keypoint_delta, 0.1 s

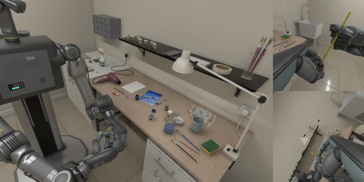R -83 510 484, 6 -19 98, 100 2 -5, 0, tips 21 45 127, 23 62 129, 8 53 74, -12 50 67, -26 49 61. L -73 656 499, -15 77 -62, -97 0 23, 25, tips 18 -32 148, 28 -73 149, 7 -75 149, -12 -51 67, -26 -50 61. Camera 795, 3 53 85, 100 -6 0

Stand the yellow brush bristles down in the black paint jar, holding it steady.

R502520504495501500503501499t501506497i502494497m500499501r500500500l501499501 L500500500514500497486500503t501487497i499507498m500506498r500500500l500500500
